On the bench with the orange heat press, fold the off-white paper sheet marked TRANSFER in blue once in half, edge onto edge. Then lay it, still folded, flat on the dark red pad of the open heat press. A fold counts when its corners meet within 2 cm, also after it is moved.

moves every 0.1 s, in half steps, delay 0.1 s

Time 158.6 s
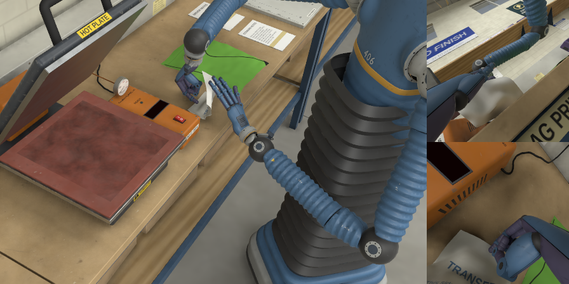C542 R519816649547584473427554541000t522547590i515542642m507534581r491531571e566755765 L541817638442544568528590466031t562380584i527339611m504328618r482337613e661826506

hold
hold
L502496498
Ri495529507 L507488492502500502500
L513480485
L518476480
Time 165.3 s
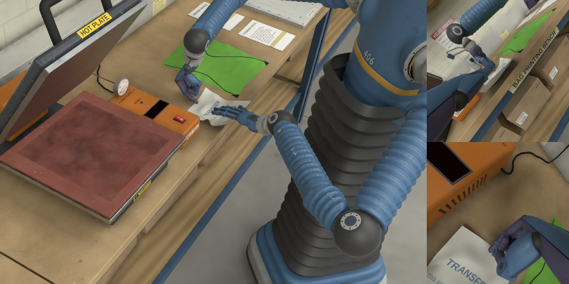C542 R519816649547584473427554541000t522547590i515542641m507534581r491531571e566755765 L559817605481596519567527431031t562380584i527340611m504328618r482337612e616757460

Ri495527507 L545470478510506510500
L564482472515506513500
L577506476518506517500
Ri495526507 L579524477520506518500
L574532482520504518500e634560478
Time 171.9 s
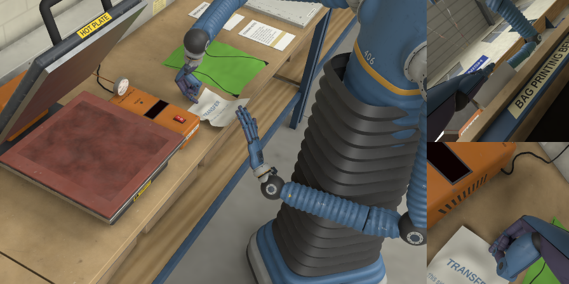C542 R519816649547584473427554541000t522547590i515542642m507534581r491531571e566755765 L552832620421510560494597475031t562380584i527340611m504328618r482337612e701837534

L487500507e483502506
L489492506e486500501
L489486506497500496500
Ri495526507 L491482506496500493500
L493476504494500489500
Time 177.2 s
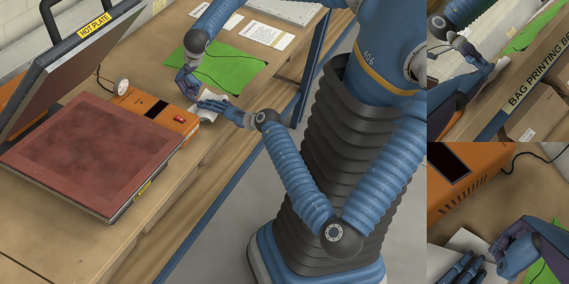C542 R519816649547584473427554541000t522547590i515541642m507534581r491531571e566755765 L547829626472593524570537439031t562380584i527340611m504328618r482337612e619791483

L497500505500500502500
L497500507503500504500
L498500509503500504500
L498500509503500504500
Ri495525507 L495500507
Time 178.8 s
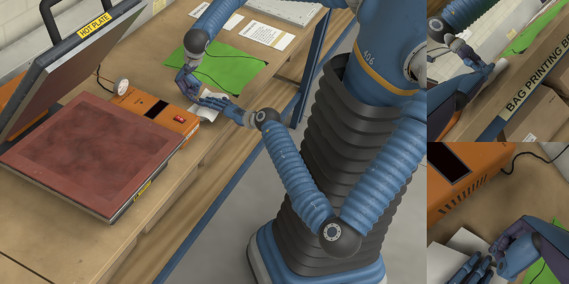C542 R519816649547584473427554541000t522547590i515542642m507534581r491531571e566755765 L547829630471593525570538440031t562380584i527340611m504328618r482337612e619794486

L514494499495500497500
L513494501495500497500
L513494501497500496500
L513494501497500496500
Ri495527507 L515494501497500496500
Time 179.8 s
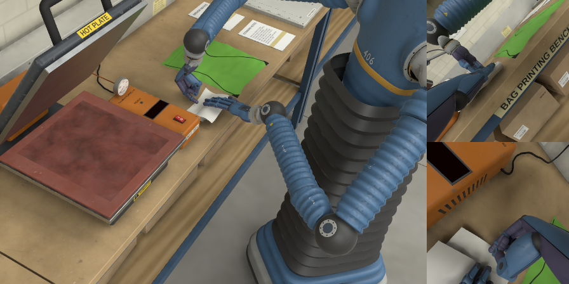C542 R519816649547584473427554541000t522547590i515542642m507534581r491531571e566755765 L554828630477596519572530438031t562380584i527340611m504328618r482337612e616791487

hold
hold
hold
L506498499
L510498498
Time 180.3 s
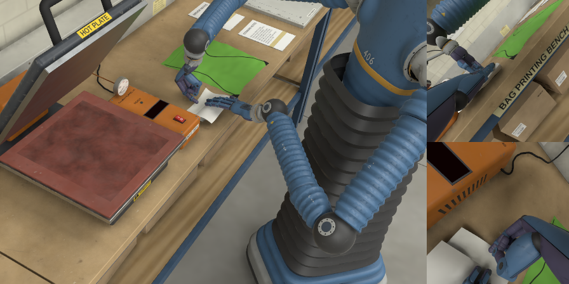C542 R519816649547584473427554541000t522547590i515542642m507534581r491531571e566755765 L555828630479596518573528437031t562380584i527340611m504328618r482337612e616791487

L509498496
L509496496500500498500
L510496498
L508496498
L506498499
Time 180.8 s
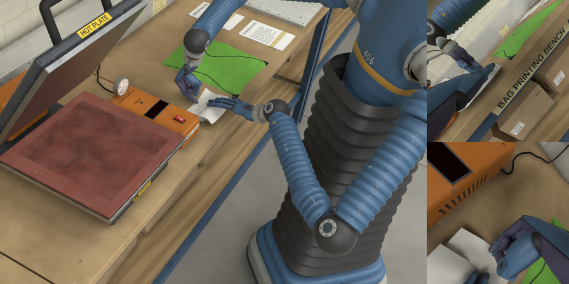C542 R519816649547584473427554541000t522547590i515542642m507534581r491531571e566755765 L557828630479596518573527437031t562380584i527340611m504328618r482337612e616792486

hold
hold
hold
R502504500 L502496498498500500500
R500496498i495528507
R498484492 L502498500
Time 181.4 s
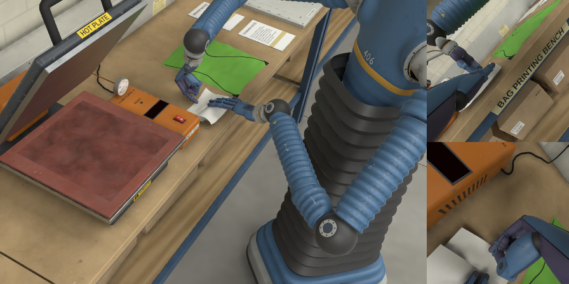C542 R519815649547584473427554541000t522547590i515545643m507534581r491531571e565755765 L557828630479596517573527437031t562380584i527340611m504328618r482337612e616791486

R497474484i496524506 L502498500
R505474476i497521504
R514478468500500500500i498510502 Lr500501501
R525484464i500502500
R533492460i501491498 Lr500501501
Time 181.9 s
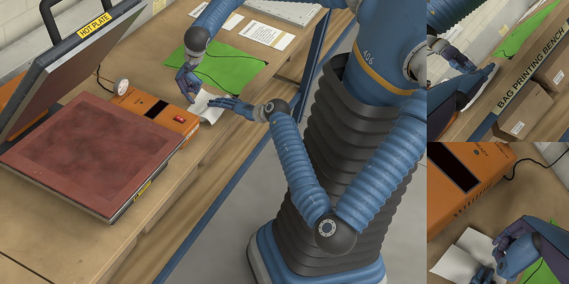C542 R520810643547584473427554542000t522547590i512567649m507534581r491531571e563755762 L557828630479596517573527437031t562380584i527340611m504328618r481337611e616792486

R533498464i503480495 Lr500501501
R530504469i502484497
R519510482i502487497
R511516492i501495498 Lr500500501
R505518497i500497499
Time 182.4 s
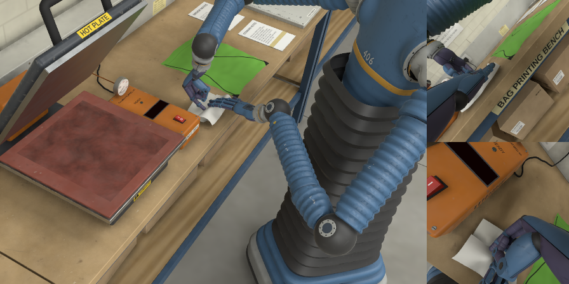C542 R526813636547584473427554542000t522547590i515545644m507534581r491531571e561759757 L557828630479596517573527437031t562380584i527340611m504328618r482337612e616792486

R505516497i500498499
R504516497i500498499
R504516497i500499499
Ri500501500 Lr501501501
hold
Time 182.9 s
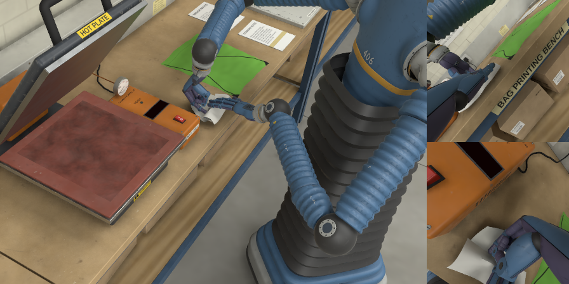C542 R527817636547584473427554542000t522547590i516537640m507534580r491531571e561761757 L557828630479596517573527437031t562380584i527340611m504328618r482337613e616792486

Ri499506502 Lr500500499
hold
Ri499508503
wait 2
R502496498i498509504
R500492498
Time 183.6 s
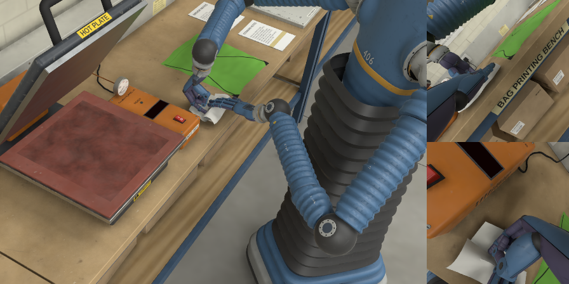C542 R527817636547584473427554542000t522547590i516538640m507534581r491531571e561761757 L557828630479596517573527437031t562380584i527340611m504328618r482337612e616792486

R498490500i498509504
R495490503i498509504
R493490504
R491490504
R488490502
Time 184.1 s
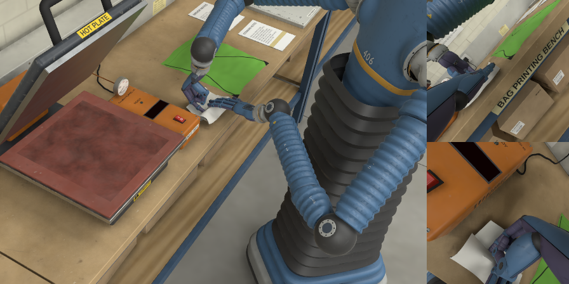C542 R525815637547584473427554542000t522547590i515545644m507534581r491531571e561760757 L557828630479596517573527437031t562380584i527340611m504328618r482337612e616792486

R488486502
R490478500i499502500
R493470497i500497499
R495466495i501496498
R495468495i501495498
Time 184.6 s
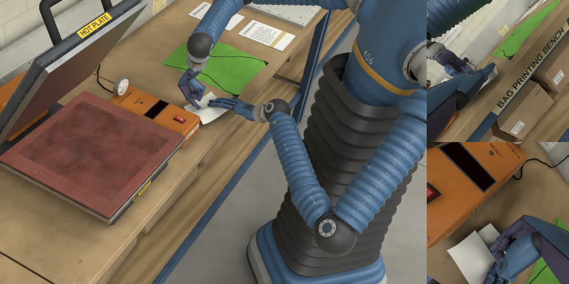C542 R522811637547584473427555542000t522547590i514547644m507534581r491531571e560758757 L557828630479596517573527437031t562380584i527340611m504328618r482337612e616792486

R497478495
hold
hold
R504496497
R505492483503500505500
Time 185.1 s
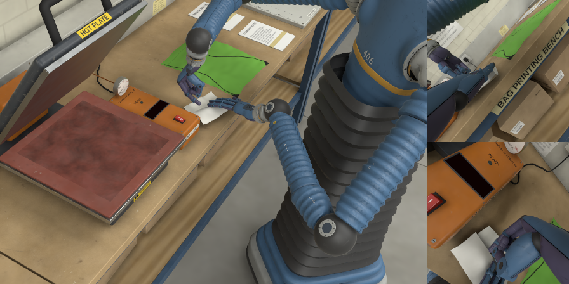C542 R521807636547584473427554542000t522547590i515543642m507534581r491531571e558757756 L557828630479596517573527437031t562380584i527340611m504328618r482337612e616792486

R507488466506500509500
R516488458506500511500
R524492460506500511500
R526500468506500509500
R522508477504500507500
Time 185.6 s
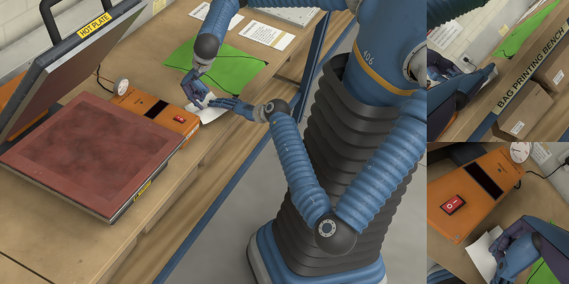C542 R524806628540589478423546544000t522547590i515543642m507534581r491531571e553760748 L557828630479596517573527437031t562380584i527340611m504328618r482337612e616792486

R516512487
R509514494500500502500
R504514497
R504514497
R504514497
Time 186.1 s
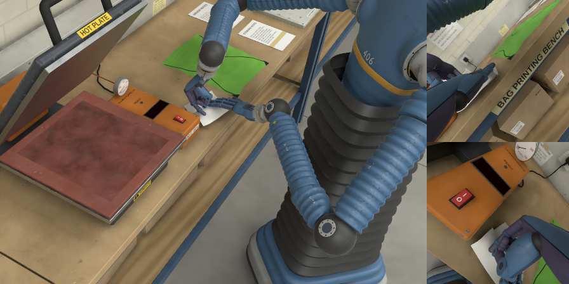C542 R526811626538590478422544545000t522547590i515542642m507534581r491531571e554762747 L557828630479596517573527437031t562380584i527340611m504328618r482337612e616792486

R504512497
R504506497
hold
hold
R502496500
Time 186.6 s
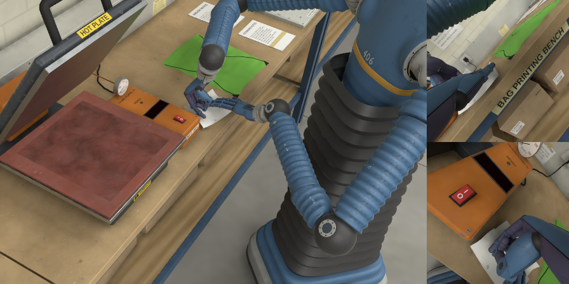C542 R526813626538590478422544545000t522547590i515542642m507534581r491531571e554763747 L557828630479596517573527437031t562380584i527340611m504328618r482337612e616792486

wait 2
R502502500
R502506500
R502510498
R502510498
R504508499
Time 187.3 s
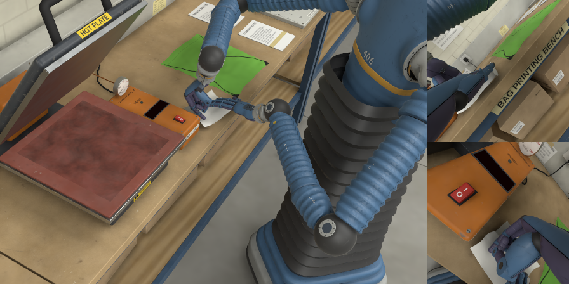C542 R526815626538590478422544545000t522547590i516542642m507534581r491531571e554763747 L557828630479596517573527437031t562380584i527340611m504328618r482337612e616792486

R502506500
R502504500
hold
Ri499504502
Ri499505503
Ri498506503
Ri498507503 L502490500
L504482497502500502500e493490495
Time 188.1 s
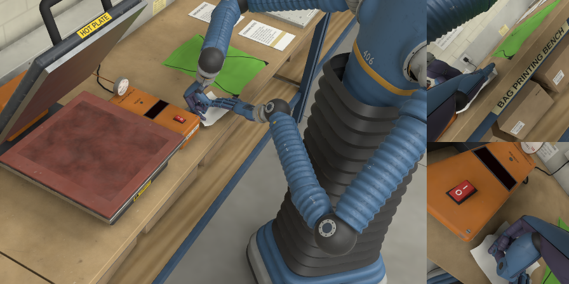C542 R526816626538590478422544545000t522547590i516538641m507534580r491531571e555764747 L557828630479596517573527437031t562380584i527340611m504328618r482337612e616792486

R504502497i498508503 L507480492e499488488
Ri498509504 L509484484503500504500
L513490473503500504500
Ri498510504 L517498464503500504500
L517502464
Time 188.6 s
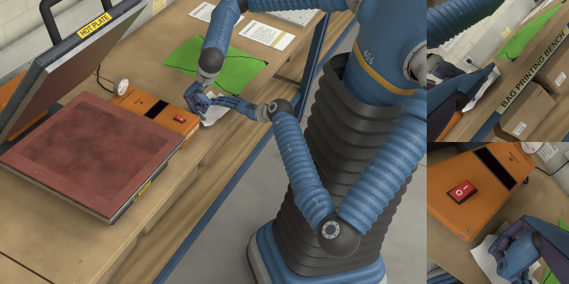C542 R526816626538590478422544544000t522547590i516539641m507534580r491531571e555763747 L559825626477595519572530438031t562380584i527340611m504328618r482337612e621790481

Ri498511504 L515506466502500502500
L512510479
Ri497512505 L508514488
L505516495
Ri497513505 L504516497
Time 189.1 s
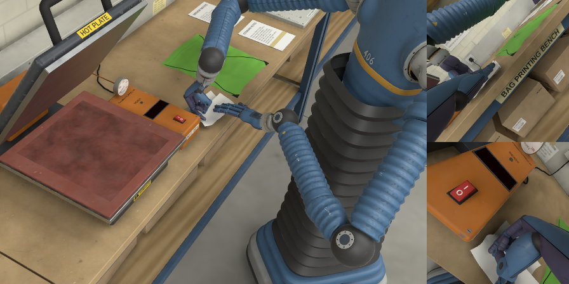C542 R526816626538590478422544544000t522547590i516539641m507534581r491531571e555763747 L562828620476595520572531438031t562380584i527340611m504328618r482337612e627790476

hold
Ri497514505
hold
Ri497515505
L502498498
R504502499 L502502498500500502500e497498496
R502500500i497516505 L502504500e500500498
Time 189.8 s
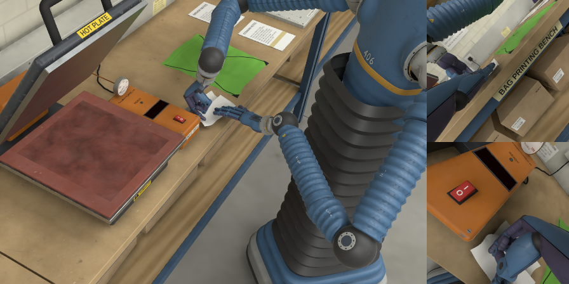C542 R526816626538590478422544544000t522547590i516540641m507534581r491531571e555763747 L562830620476595520572531438031t562380584i527340611m504328618r482337612e627790476

R502498500 L502506500
R502496500 L502504500502500502500
R502496500 L502506498
R502496500 L502506498
L502504500
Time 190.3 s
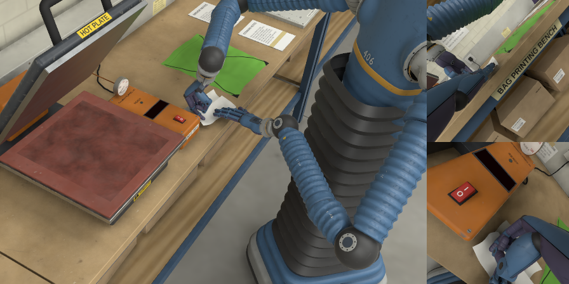C542 R526815625538590478422544544000t522547590i515546643m507534581r491531571e554763747 L562832620475594522572533438031t562380584i527340611m504328617r482337612e629792476

hold
Lm500501501
Ri498508503
hold
R502494500i498507503 L502494498m501501502
R502488502i499505502 L502490498
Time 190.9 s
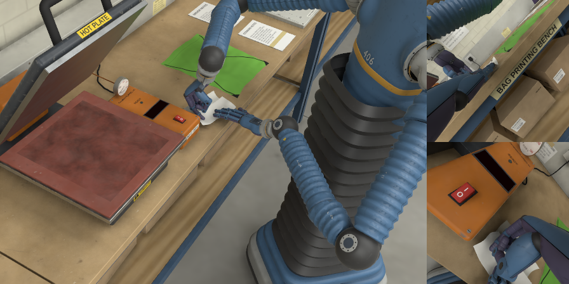C542 R526814625538590478422544545000t522547590i514548644m507534581r491531571e554763747 L562832620475594522572533439032t562380584i527339611m504327616r482337612e629792476

R502482502 L502490500m500502502
R502480500i500501500 L502490500m500501501
R500476500i500497499 Lm499500499
R498472500500500498500i501494498
R496468503497500496500i501495498
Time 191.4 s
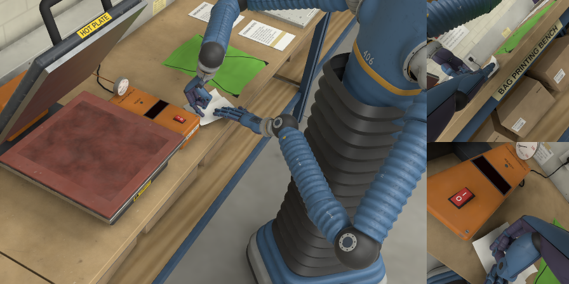C542 R526810626538590478422544545000t522547590i514547645m507534581r491531571e553761747 L562831620475594521572533438031t562380584i527340611m504328618r482337612e629791476

R497470505497500495500i501495498
R498480502
hold
hold
hold
R501490522500500498500
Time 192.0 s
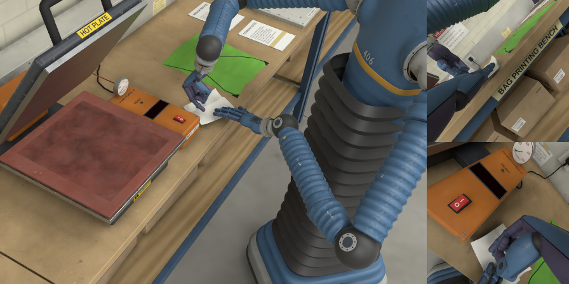C542 R525806627541588477423547544000t522547590i515543643m507534581r491531571e553759748 L562831620475594522572533438031t562380584i527340611m504328617r482337612e629791476

R495486546
R493484557497500496500
R495484554497500495500
R495488554497500495500 L502496500
R495494554497500495500
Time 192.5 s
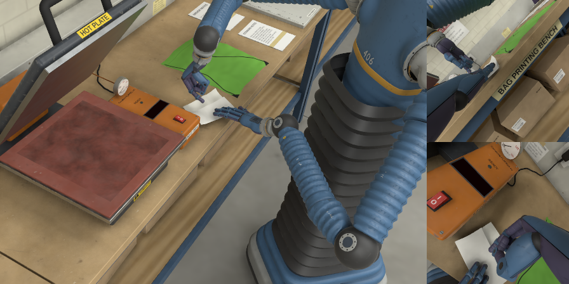C542 R524803639544586475425550543000t522547590i515543643m507534580r491531571e560754760 L562831620475594521572533438031t562380584i527340611m504328617r482337612e629791476

R496500550497500495500
R497506544497500495500
R499514527
R500518510
R500518500
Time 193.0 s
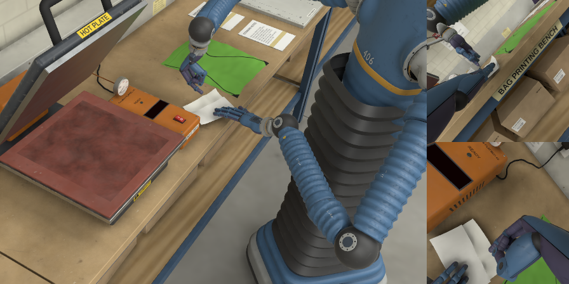C542 R523805649547584473427555541000t522547590i515543643m507534580r491531571e566751767 L562831620475594522572533438031t562380584i527340611m504328617r482337612e629791476

R502518498
R502520500
R502518502
R502510500
hold
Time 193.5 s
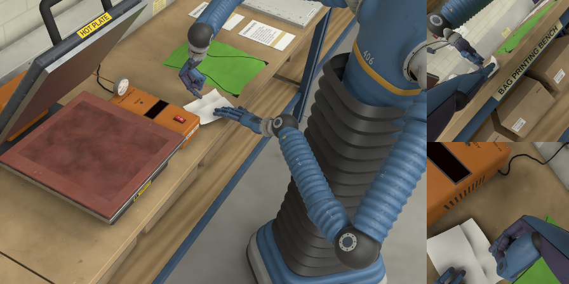C542 R522811650547584473427555542000t522547590i515543643m507534580r491531571e566753767 L562831620475594522572533438031t562380584i527340611m504328617r482337612e629791476

hold
R502496500
R502498500
R502504500
R502510500
R502514500
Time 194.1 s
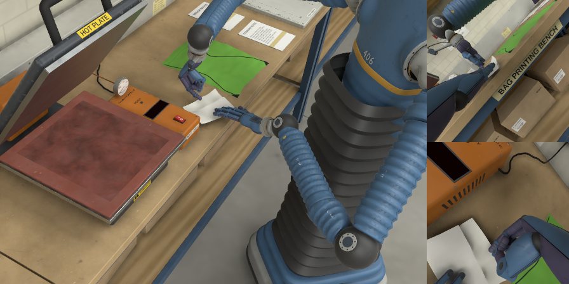C542 R522813650547584473427554542000t522547590i515543643m507534580r491531571e567753767 L562831620475594522572533438031t562380584i527340611m504328617r482337612e629791476

R502514500
R502514500
R502512498
R504506497 L502492498500502502500
R504502499 L499486496500504502500
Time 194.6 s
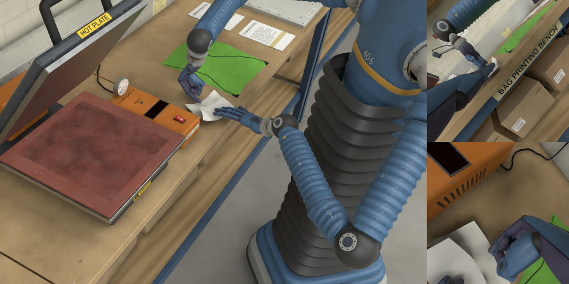C542 R522816650547584473427554542000t522547590i516539641m507534580r491531571e567754767 L562830620475594522571533438031t562380584i527340611m504328617r482337612e629791476

L497482495500504500500
Ri499504502 L495482495500504500500
Ri499505502 L495482495500504500500
Ri499506502 L497484495500504500500
Ri499507503 L499488496500504500500
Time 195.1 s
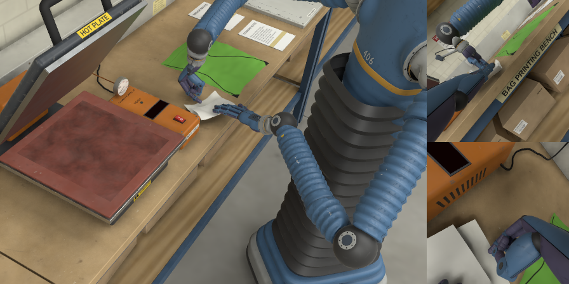C542 R522817650547584473427554542000t522547590i516539641m507534580r491531571e567754767 L560827619476594522569533435031t562380584i527340611m504328617r482337612e626787474

hold
Ri498508503
L502498500
Ri498509503
Ri498509504
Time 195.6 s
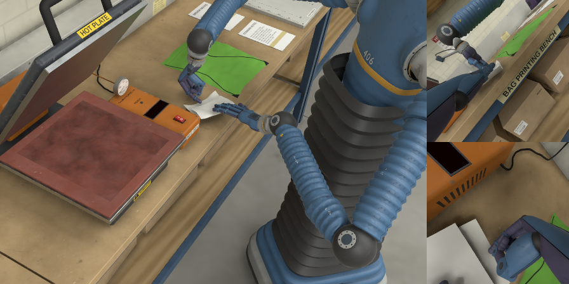C542 R522817650547584473427554541000t522547590i516539641m507534581r491531571e567754767 L560826619476594523568533435031t562380584i527340611m504328617r482337612e625786473

Ri498510504
hold
Ri498511504
hold
Ri498512505
L498496500
Ri497513505 L494496501500502500500
L491496504500504500500
L489498504500506498500
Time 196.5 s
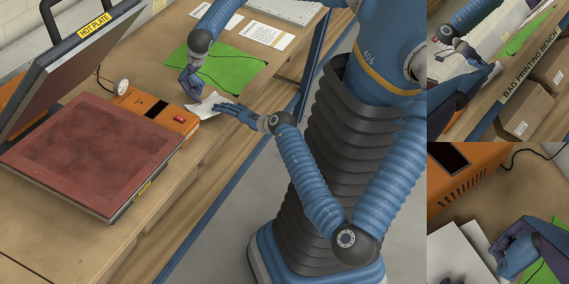C542 R522816650547584472427554541000t522547590i516540641m507534581r491531571e567754767 L559826619476594523567533434031t562380584i527340611m504328617r482337612e624785474

Ri497514505 L489496504500506498500
L490496502500504500500
L490496502500504500500
Ri497515505 L491496504500504498500e476480501
L492496502500504500500e480482502
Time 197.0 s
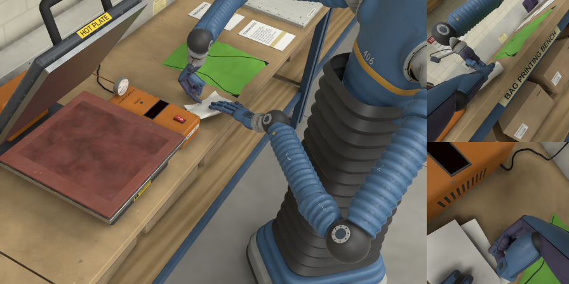C542 R522816650547584472427555541000t522547590i516540642m507534581r491531571e567754767 L556826621478595523565532431031t562380584i527340611m504328617r482337612e619781474

Ri497515505 L498498500500502500500e492494502
Ri497516505
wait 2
Ri497516506 L500492498
L498486498500502502500
Ri497517506 L497484496
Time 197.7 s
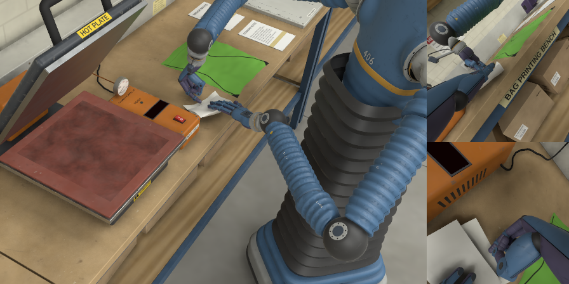C542 R522816650547584472427555541000t522547590i516541642m507534581r491531571e567754767 L555825621479595524564532430031t562380584i527340611m504328617r482337612e618780474

L497486496500502500500
L498486498502502500500
R502504500 L498484498502504502500
L499484496
Ri496518506 L499486496
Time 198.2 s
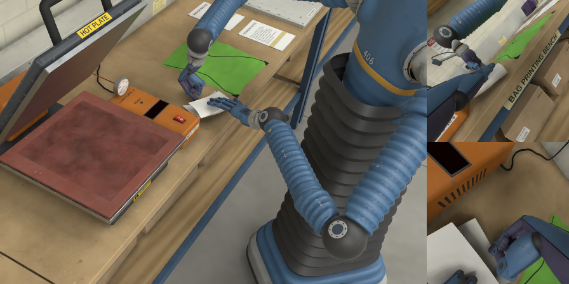C542 R522816650547584472427555541000t522547590i516541642m507534581r491531571e567754767 L554822621478594525562533429031t562380584i527340611m504328617r482337612e616777473

L500490498
hold
hold
Ri496519506
L502498498500502500500
L498496490
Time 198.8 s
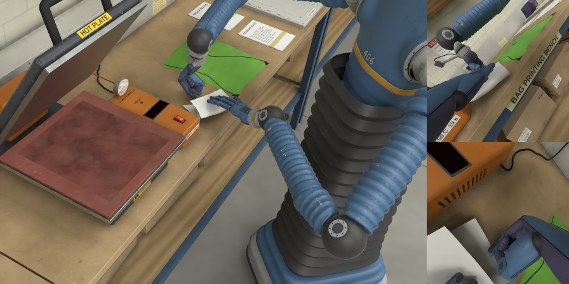C542 R522816650547584472427555541000t522547590i516541642m507534581r491531571e567754767 L554821620478594525561533428031t562380584i527340611m504328617r482337612e616776472

L492494483498504498500
L490494480497504496500
L490492480497504496500
Ri496520506 L492494481495506497500
L492492479495506497500
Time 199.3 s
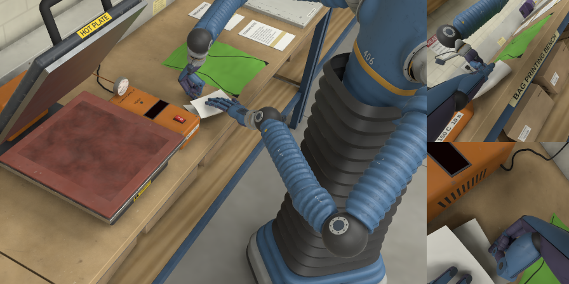C542 R522816650547584472427555541000t522547590i516541642m507534581r491531571e567754767 L551820616481595524560531426031t562380584i527340611m504328617r482337612e614770470

L492494479497504496500
L494496479497504496500
L496500480493502495500
L499502484491500494500
L504506489490500492500e478472503
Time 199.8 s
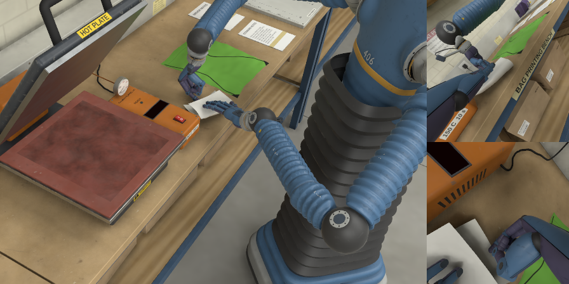C542 R522816650547584472427555541000t522547590i515541642m507534581r491531571e567754767 L549820611485597519558524422031t562380584i527340611m504328617r482337612e610761467

Ri496521506 L504508491491502494500
L503510495493500495500
L504510497497500496500
L504504499500500498500
hold
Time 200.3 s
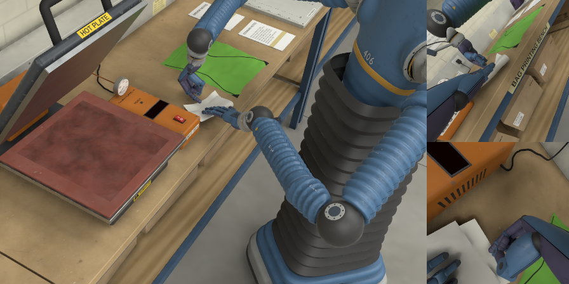C542 R522816650547584472427555541000t522547590i515541642m507534581r491531571e567754767 L550823609490599514558517421031t562380584i527340611m504328617r482337612e607758468

hold
L499498504
Ri496521506 L497498507
L498496509
L497496507
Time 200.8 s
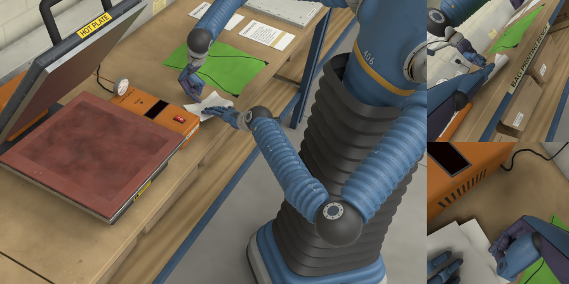C542 R522816650547584472427555541000t522547590i515542642m507534581r491531571e567754767 L549823610490599514559517421031t562380584i527340611m504328617r482337612e606758469

L497496507
L497496507
L498496509
L497498507
Ri496522506
